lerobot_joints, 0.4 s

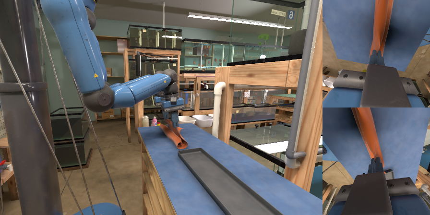R joints -24 8 100 -4 -101 -62, 480 -56 92, 15 -2 -99, 98 -9 16, 2. L joints -16 6 103 -2 -100 -79, 484 105 91, 16 -1 -99, -98 9 -16, 2. Torso joints 728. Base. Camera 209 -726 314, 28 94 -19, 96 -28 0
{"right_j1.pos": -24.1, "right_j2.pos": 8.0, "right_j3.pos": 100.4, "right_j4.pos": -4.5, "right_j5.pos": -100.6, "right_j6.pos": -62.0, "right_grip.pos": 2, "left_j1.pos": -16.3, "left_j2.pos": 5.7, "left_j3.pos": 103.2, "left_j4.pos": -1.9, "left_j5.pos": -100.0, "left_j6.pos": -79.2, "left_grip.pos": 2, "t1.pos": 727.6, "forward.pos": 0.0, "left.pos": 0.0, "turn_left.pos": 0.0}

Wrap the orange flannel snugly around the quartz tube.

{"right_j1.pos": -28.7, "right_j2.pos": -0.8, "right_j3.pos": 102.8, "right_j4.pos": -4.6, "right_j5.pos": -95.2, "right_j6.pos": -56.9, "right_grip.pos": 0, "left_j1.pos": -18.3, "left_j2.pos": -3.9, "left_j3.pos": 106.1, "left_j4.pos": -1.9, "left_j5.pos": -94.4, "left_j6.pos": -77.0, "left_grip.pos": 0, "t1.pos": 727.7, "forward.pos": 0.2, "left.pos": 0.0, "turn_left.pos": 0.0}
